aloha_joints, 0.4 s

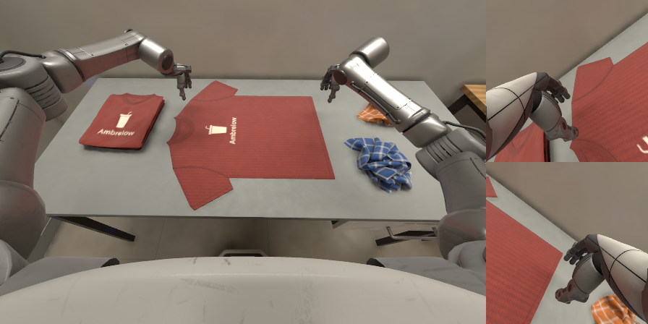R joints 47 49 -38 86 44 -69 37, 778 -351 950, -1 0 -100, 100 -1 -1, 65, tips 12 10 134, 25 91 135, 6 91 135, -11 92 131. L joints 73 48 -76 58 -108 46 -148, 818 249 930, 0 0 -100, -100 1 0, 64, tips 12 -11 134, 25 -91 135, 6 -91 135, -11 -92 131. Torso joints 754. Base. Head 0 57. Camera 127 0 1438, 54 0 -84, 0 -100 0
[1.278, 0.836, -1.324, 1.008, -1.892, 0.811, -2.579, 0.61, 0.012, -0.011, 0.134, 0.025, -0.091, 0.135, 0.006, -0.091, 0.135, -0.011, -0.092, 0.131, 0.818, 0.852, -0.671, 1.498, 0.769, -1.196, 0.653, 0.62, 0.012, 0.010, 0.134, 0.025, 0.091, 0.135, 0.006, 0.091, 0.135, -0.011, 0.092, 0.131, 0.754, 0.000, 0.000, 0.000, 0.000, 1.001]

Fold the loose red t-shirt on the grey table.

[1.182, 0.745, -1.302, 0.789, -1.834, 0.683, -2.753, 0.62, 0.012, -0.011, 0.134, 0.025, -0.091, 0.135, 0.006, -0.092, 0.135, -0.011, -0.092, 0.131, 0.845, 0.690, -0.736, 1.190, 0.701, -1.001, 0.582, 0.62, 0.012, 0.010, 0.134, 0.025, 0.091, 0.135, 0.006, 0.091, 0.135, -0.011, 0.092, 0.131, 0.753, 0.000, 0.000, 0.000, 0.001, 1.000]
